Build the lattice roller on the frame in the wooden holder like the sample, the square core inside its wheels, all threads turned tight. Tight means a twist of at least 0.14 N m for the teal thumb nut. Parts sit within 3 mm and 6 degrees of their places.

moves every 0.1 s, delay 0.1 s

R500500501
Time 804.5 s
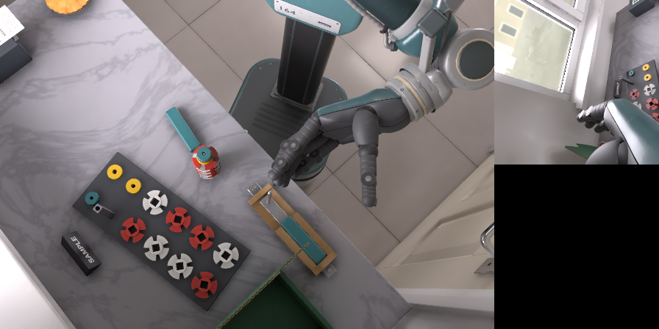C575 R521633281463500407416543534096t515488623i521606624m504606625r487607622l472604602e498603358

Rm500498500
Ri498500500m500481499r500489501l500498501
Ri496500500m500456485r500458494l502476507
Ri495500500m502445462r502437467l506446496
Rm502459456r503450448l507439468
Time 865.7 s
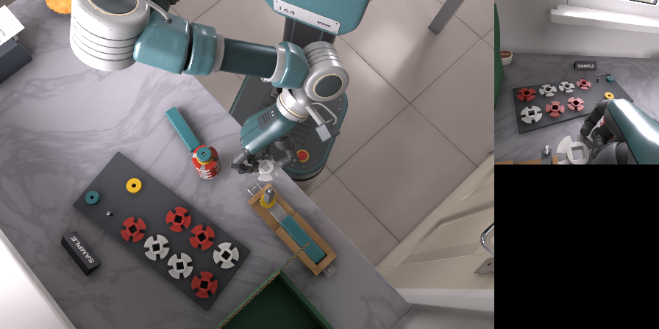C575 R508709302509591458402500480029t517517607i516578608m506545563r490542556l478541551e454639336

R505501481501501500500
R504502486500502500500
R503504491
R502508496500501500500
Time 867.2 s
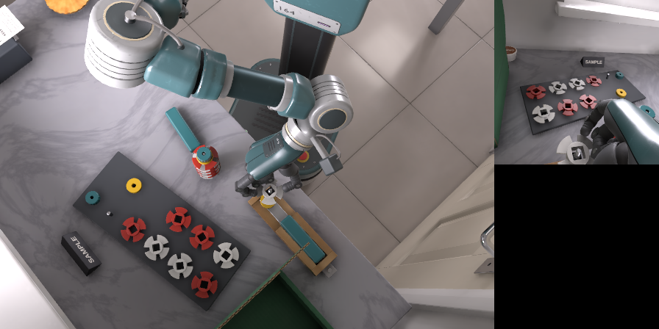C575 R510715293508591459401501483029t517517607i516578608m506545563r490542556l478541551e457644332

R501503501
R501503500
R501503500
R501503501
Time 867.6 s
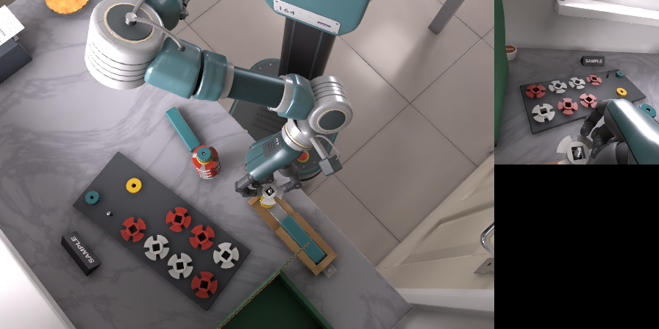C575 R510716293508591459401501483029t517517607i516578608m506545563r490542556l478541551e458644332

R501503501
hold
hold
hold
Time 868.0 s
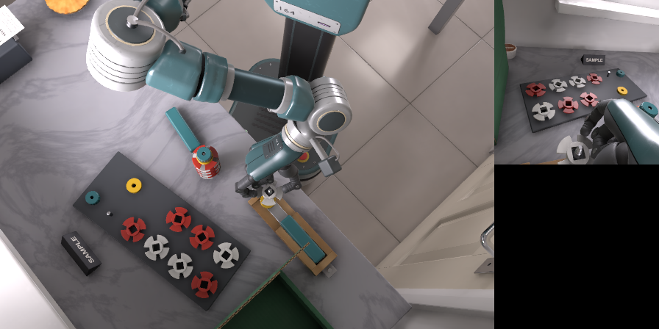C575 R510718293508591459401501483029t517517607i516578608m506545563r490542556l478541551e458645331

R501509501
R501520501
R502531501500499500500
R501535501
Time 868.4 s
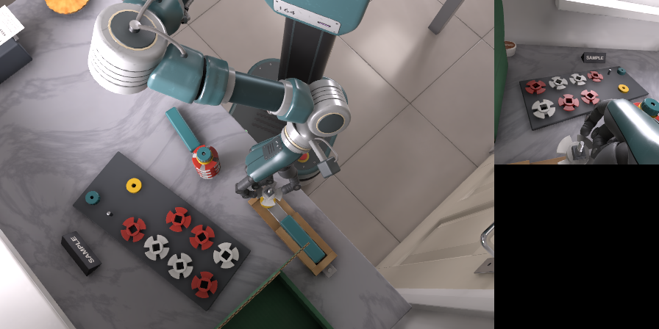C575 R510723293508591459401501483029t517517607i516578608m506545563r490542556l478541551e459649329

R501533501
R501527501
R501518501
R501511501
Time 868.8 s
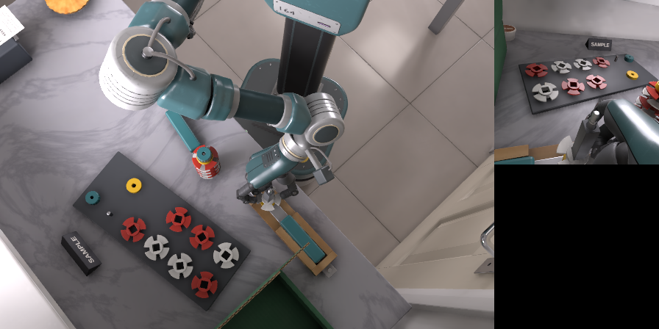C575 R510735293508591459402501482029t517517607i516578608m506545563r490542556l478541551e460655327

R501504501
hold
R501500501
hold
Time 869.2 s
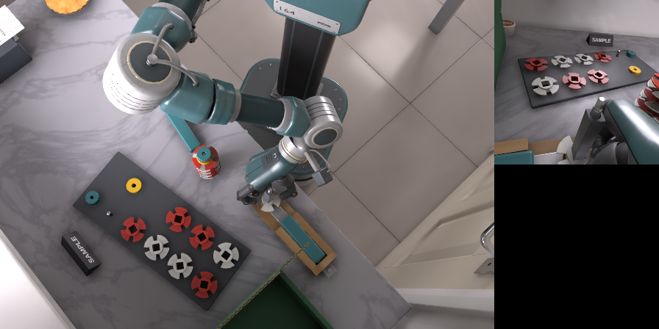C575 R510738293508591459402501482029t517517607i516578608m506545563r490542556l478541551e461657327

Rt499504499i501494499r500501500
R501500501500499500500t499501500i500498500
Rt500499500i500500501r500499500
Rt500499500i499502502r500499500
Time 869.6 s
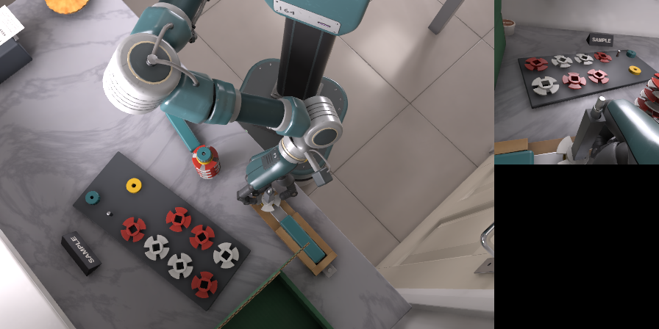C575 R510738293508591459402501482029t516517607i516578608m506545563r490543556l478541551e461657327

R501498501t500498501i499503504
R501491501500501500500
R500483502t500497503m500500501r500500501l500500501
R499471504499499500500t499498502i500499499m500499505r500500503l500500503
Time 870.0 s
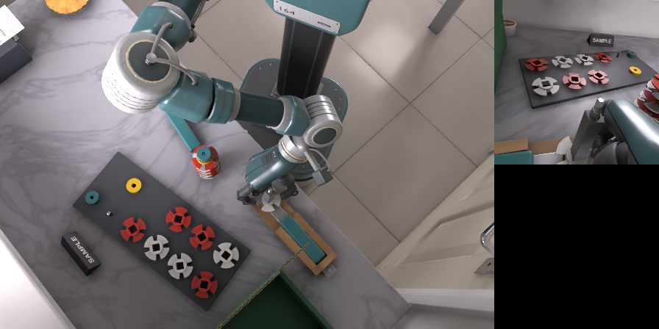C575 R510736294508591459402501482032t516515608i515581612m506545563r490542556l478541551e460655327

R498461507497498500500m500500506r500499503l500499503
R494459510493495499500t499500500m500500506r500499506l501498505
R491463513491492498500m500500506l500499503
R488468512489490497500l500500503
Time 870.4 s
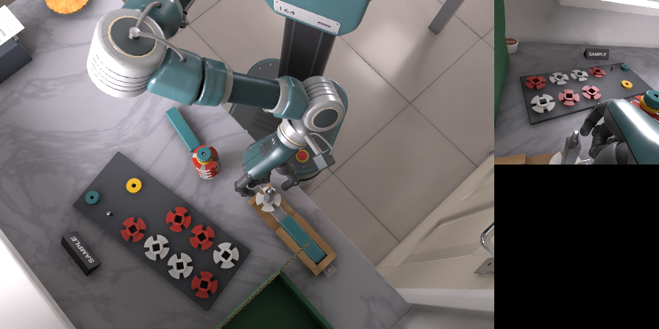C575 R509722296510589455402501479033t515513610i515580611m506544569r491541560l478540555e456647331

R486473508489488496500r500500502l500500502
R486479499491487497500m500500501r500500502
R486484489494486498500l501500501
R485489475497485500500r500500502l501500501e467497530
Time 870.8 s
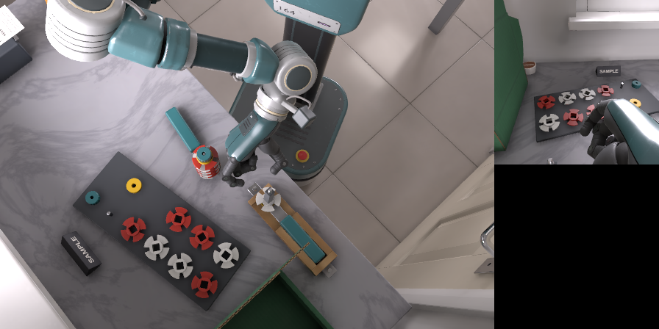C575 R502710298524580446408501460033t515514610i515580611m506544574r491540564l478539558e439640345

R482496464500484500500e468503529
R479504457500482500500l500499501e470512525
R476511455500481500500e472519521
R474518456500481501500e477521516
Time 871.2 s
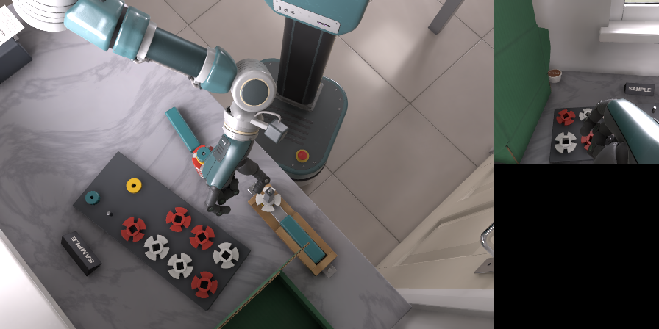C575 R496709285535580451418501442033t515514610i515580611m506544574r491540566l479539559e430642354

R474521458501481502500e485518510
R474523461502481503500e493512503
R475524463503482505500
R477526466504484507500e505510488
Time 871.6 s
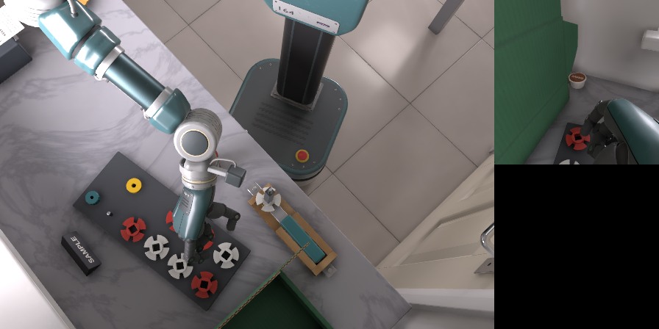C575 R485717268545582464437500422033t515514610i515580611m506544574r491540566l479539559e424648358

R480528468505485509500e510511482
R485530472504487508500e511515480
R492529478503490507500e509522481
R499525487502494505500
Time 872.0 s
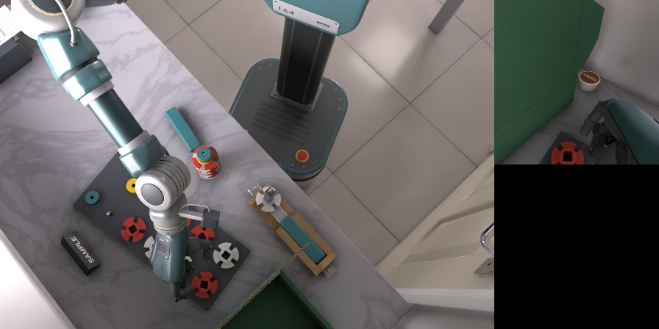C575 R476730254541589481458500409033t515514610i515580611m506544574r491540566l479539559e428654350

R503518494
hold
R502503500
hold
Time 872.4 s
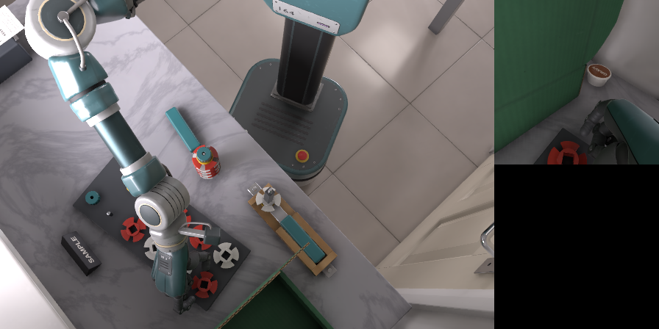C575 R476736251539591484461500408033t515514610i515580611m506544574r491540566l479539559e429658348

hold
R505503500
R508507500
R508510500
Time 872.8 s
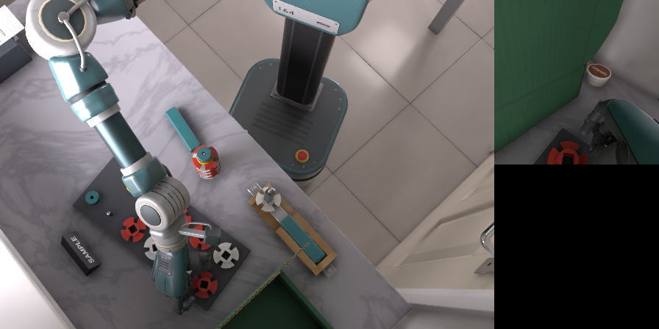C575 R476737251539590483461500408033t515514610i515580611m506544574r491540566l479539559e429659347

R506509500
R503506501
R502504501
hold
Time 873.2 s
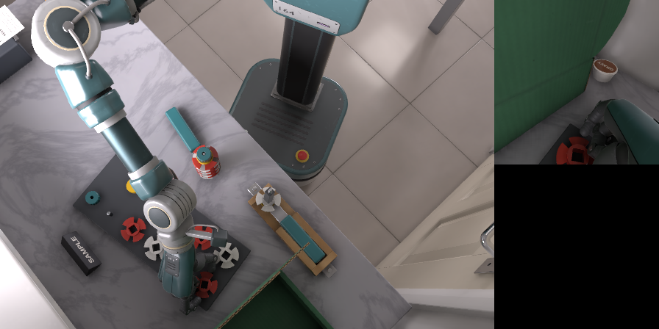C575 R478740251539591483461500408033t515514610i515580611m506544574r491540566l479539559e430662346

hold
hold
hold
Rt501504497i501496497
R502501500
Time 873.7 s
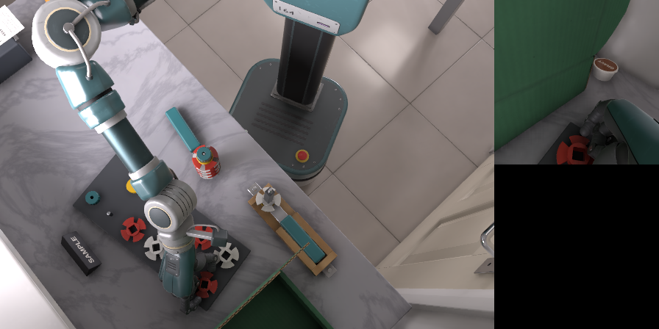C575 R478741251539591483461500408032t515514609i516579610m506544574r491540566l479539559e430662346

hold
Rt499500500i500502500
Rt500502500i500499500r499500499
R501498501t500504500i500496499m500500497r500500497l501501498
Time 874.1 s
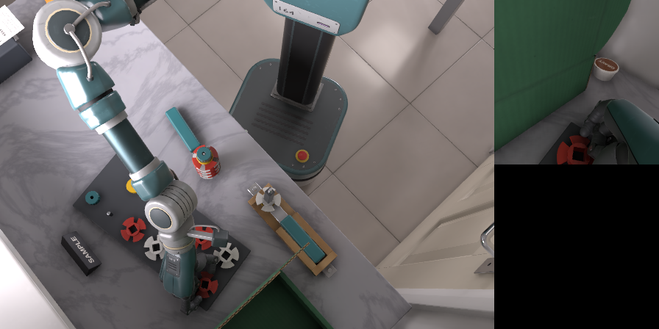C575 R478741251539591483461500408029t516516607i516578608m506544574r491540566l479539559e430662345

R501491501t501507498i501493497r500500497
R502482503499501500500m500500497r500500497l501501497
R506474510498503497500t500508498i501492498m500500497r500500497
R511470519498506495500m500500497r500500497l500500498
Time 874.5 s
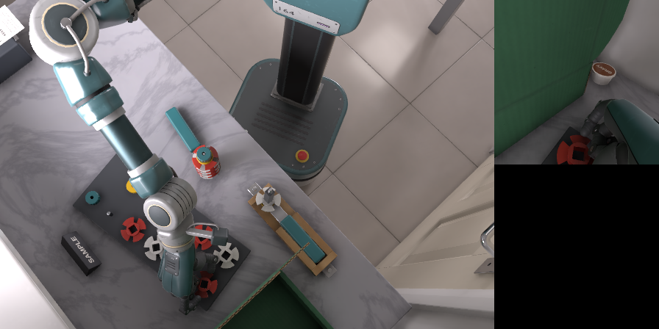C575 R479737251539590482460500409028t517517607i516578608m506544571r490540563l479540557e429660346

R516471530497511492500m500500497r500500497l500500498e484495520
R521473538495514491500m500500497r500500497l500500498e483500521
R524473543495517492500e486503517
R525472544496518494500m500500497r500501497l500501498e493498510
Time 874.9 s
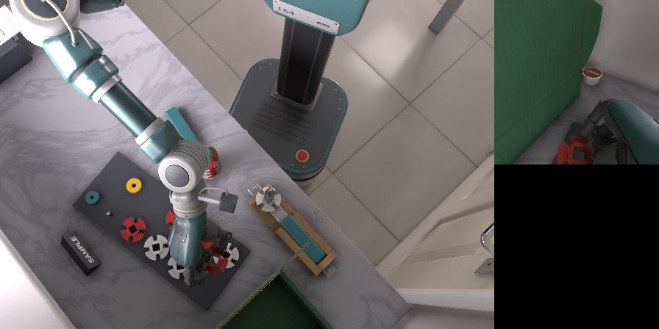C575 R486723266545583468442500418028t516517607i516578608m506544566r490540559l479540554e422658356

R525473545498519497500e501490501
R526474546500519500500e512483490
R527477547504519503500m500501498r499501499l500501498e521477481
R527480547507518505500e531473475
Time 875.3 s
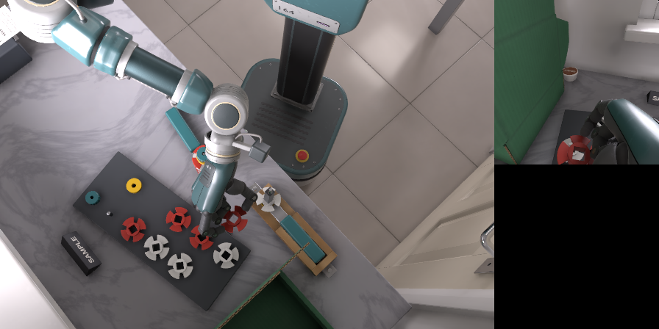C575 R496712285536582455422500437029t516517607i516578608m506544564r490541557l478541552e426652353

R526485544509515506500e534474475
R523490539510511507500r500502499
R517497529509507506500
R511502518507504504500
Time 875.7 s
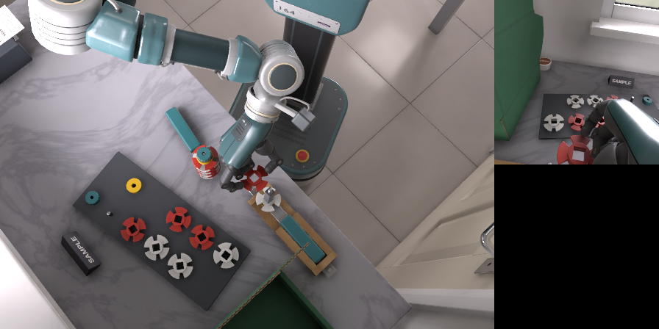C575 R504708301522589460413499451029t516517607i516578608m506545563r490543556l478542551e439643344

R506503508
hold
hold
hold
hold
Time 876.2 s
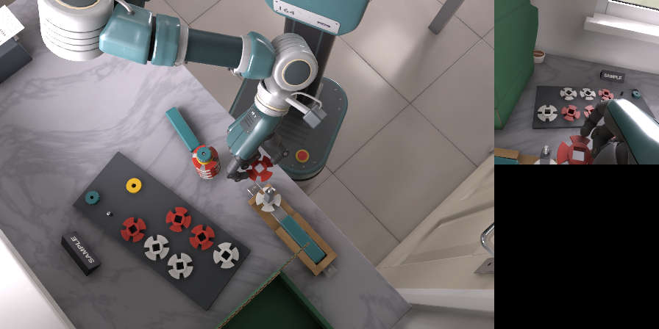C575 R505709303520591463412500453029t516517607i516578608m506545563r490543556l478542551e441643342

hold
R502501501
hold
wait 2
R505500493
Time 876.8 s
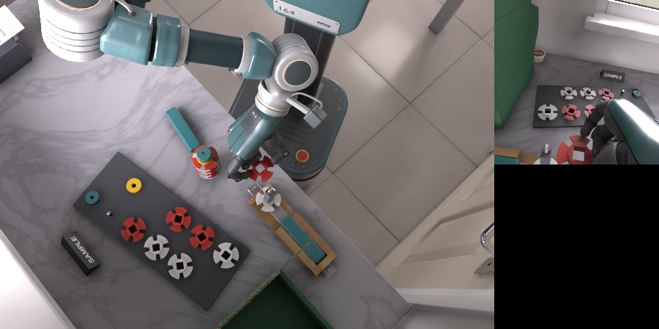C575 R505709303520591463412500453029t516517607i516578608m506545563r490543556l478542551e441643342

R509500485499499499500
R512500481
R511501482499498500500
R508502486
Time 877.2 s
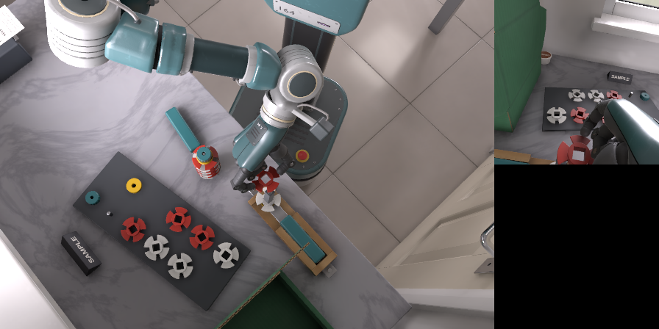C575 R509709296521590462413500451029t516517607i516578608m506545563r490543556l478542551e444644340

R506504492499499500500
R504507497
R502511499
R501512500
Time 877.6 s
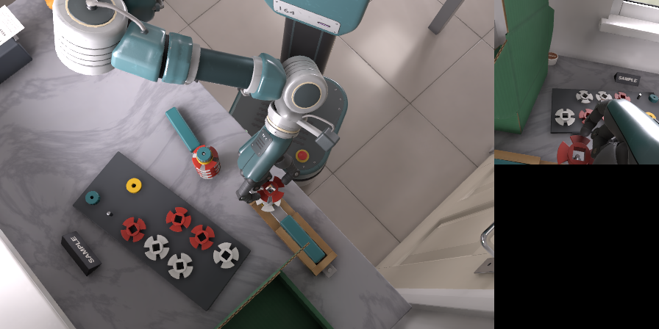C575 R510712293522590462413500450029t516517607i516578608m506545563r490543556l478542551e445646338

R501510501
R501506501
hold
hold
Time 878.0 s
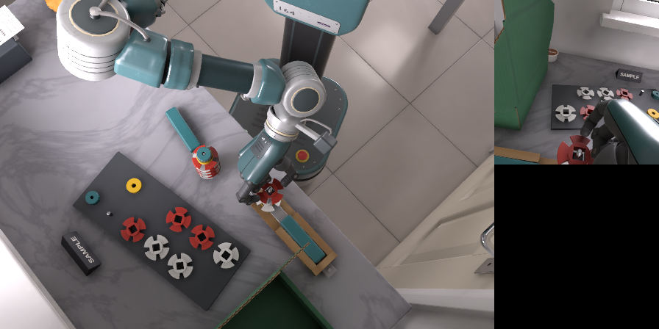C575 R510715293522590462413500450029t516517607i516578608m506545563r490543556l478542551e445648337

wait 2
Rt499507498
R501499501
hold
R501499500
hold
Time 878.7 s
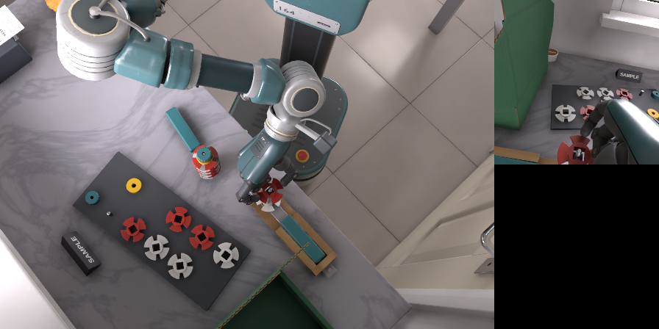C575 R510715293522590462413500450029t515517607i516578608m506545563r490543556l478542551e445648337

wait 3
R502501501
hold
R502502501
R501503501
R501504501
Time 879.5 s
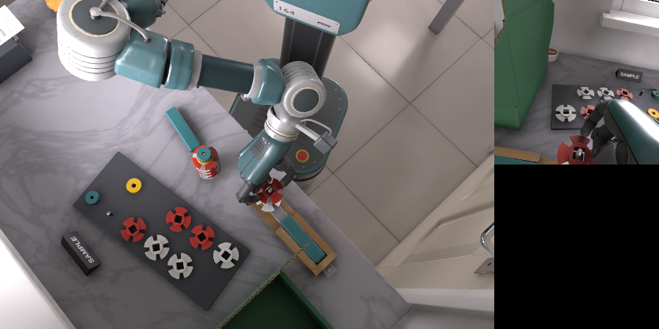C575 R510716293522590462413500451029t515517607i516578608m506545563r490543556l478542551e446648337

R501504500
R502504500
hold
hold
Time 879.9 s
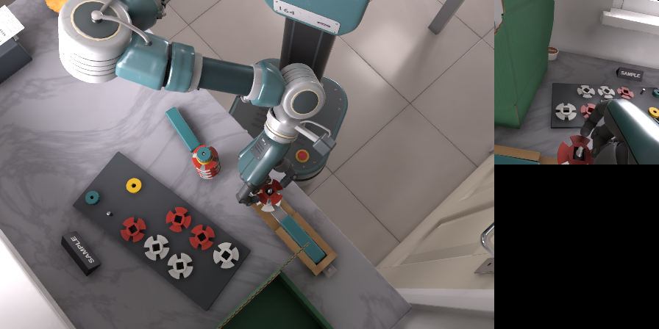C575 R510717293522590462413500450029t515517607i516578608m506545563r490543556l478542551e446649336

hold
R501508501
R501517501
R501526501
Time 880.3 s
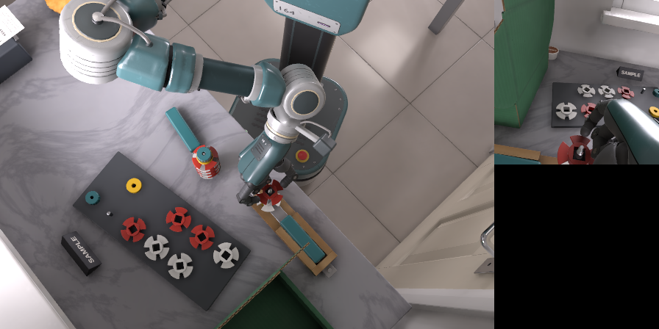C575 R510720293522590462413500450029t515517607i516578608m506545563r490543556l478542551e446651335

R501530501500501500500
R501529501
R502524501500501500500
R502516501
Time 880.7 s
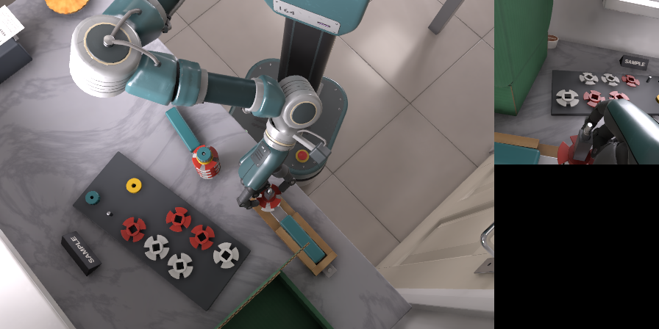C575 R510731293521590461413500451029t515517607i516578608m506545563r490543556l478542551e448659332

R501510501
hold
hold
hold
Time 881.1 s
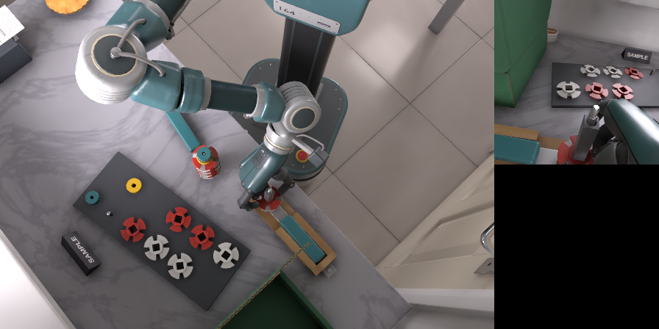C575 R510735293521590461412500452029t515517607i516578608m506545563r490543556l478542551e448660332

Rt500504499i501496499
R501500501500499500500t500499500i500499500
Ri500501502
R501498501500500500500t500498500i499502503
R501491501t499498501i499503504
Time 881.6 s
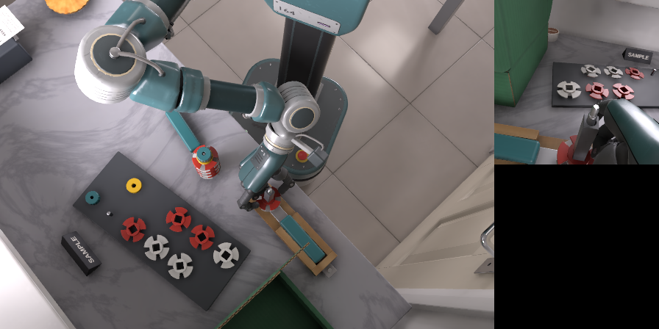C575 R510735293522590462413500451030t515516607i516578609m506545563r490543556l478542551e448660332

R500483501499501500500t499498502m500500501
R498471503498501499500t500498502i500500499m500499505r500499502l500499501
R495461505497500498500m500498507r500498506l500498505
R489456507493499496500m500498508r500498504l500499504e477473523
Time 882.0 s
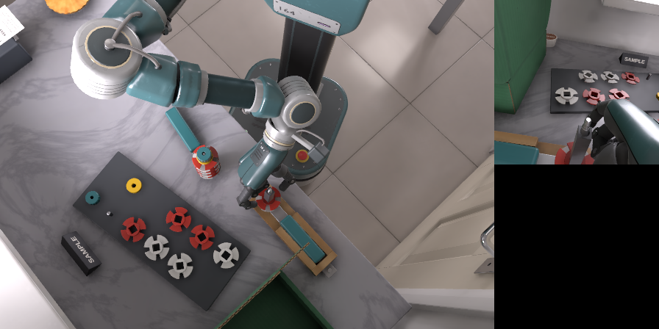C575 R509728294522589460412500452033t515514609i515581612m506545564r490543556l478541551e446656334

R483457506489498494500m500500506r500498506l501499506
R480463502487498493500m500501504r500499505
R481472496488498493500r500499505l501499504
R482483486491496495500r500500502l500500502
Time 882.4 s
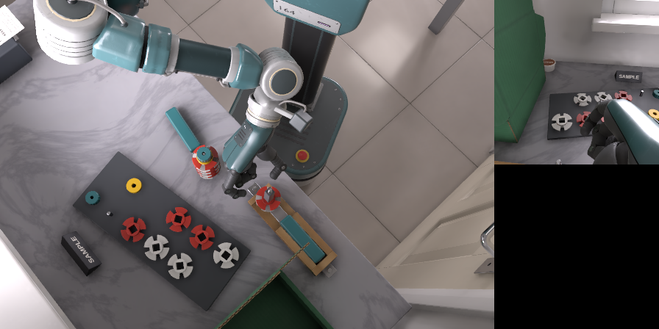C575 R503711295529581449413500450033t515513609i515580610m506543573r490540563l479539557e435648345

R482492478494495497500m500500501r500500501l500500501
R477503472497492499500
R471513469499489500500
R464520470502487502500
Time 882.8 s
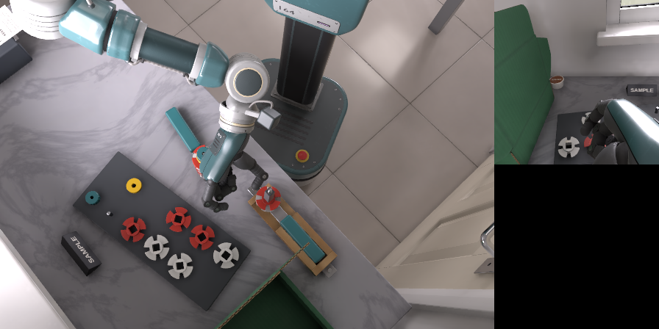C575 R493707285539574446419500442033t515513609i515580610m506544574r490540566l479539559e421652359

R461524471504486503500e481510526
R462525472506486506500
R462526472507486508500
R464528472508487509500
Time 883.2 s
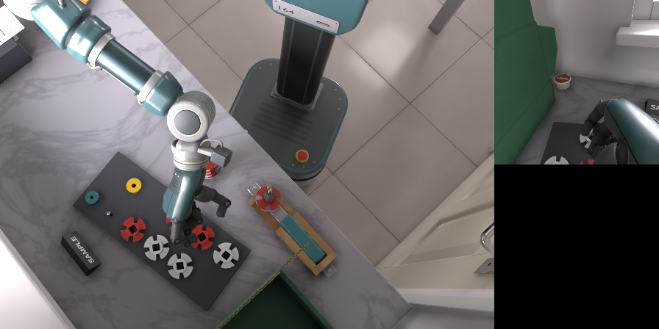C575 R477717273544580459432500427033t515513609i515580610m506544574r490540566l479539559e416655366

R466529473507488510500
R475530477506490510500
R484530482505493508500
R494525488503496505500e505517486
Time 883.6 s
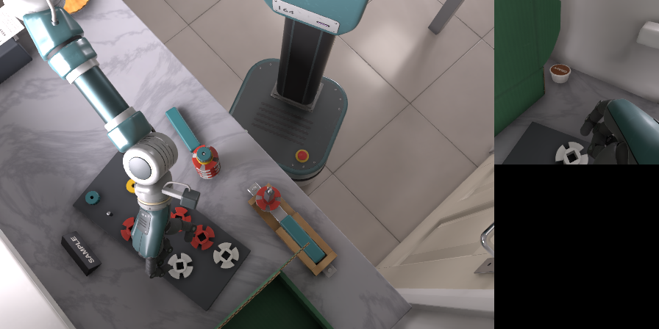C575 R465728264539588473443500418033t515513609i515580610m506544574r490540566l479539559e418655362

R499517494
R501508499500500501500
hold
R502499500
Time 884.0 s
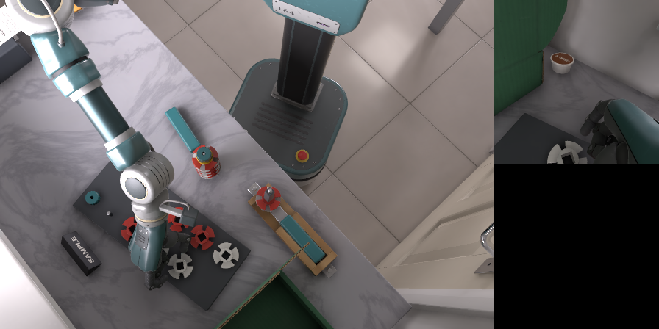C575 R463736261536590477447500415033t515513609i515580610m506544574r490540566l479539559e420660358

hold
R502501500
R504504500
R507507499
